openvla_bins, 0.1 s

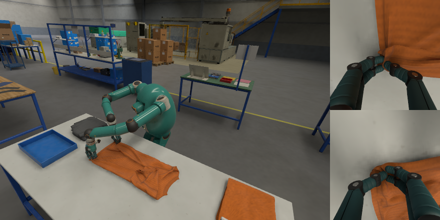R -423 282 1382, 10 92 37, 85 11 -52, 0, tips 0 -4 140, 12 8 144, -12 8 144. L -556 365 1202, -15 86 49, 85 37 -38, 0, tips 0 6 141, 12 -10 144, -12 -9 145. Base. Camera 909, 5 -89 -45

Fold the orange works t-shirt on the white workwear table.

129 125 126 130 128 129 0 128 128 128 128 128 128 128 128 128 130 126 126 127 127 126 0 128 128 128 128 128 128 128 128 128 128 128 128
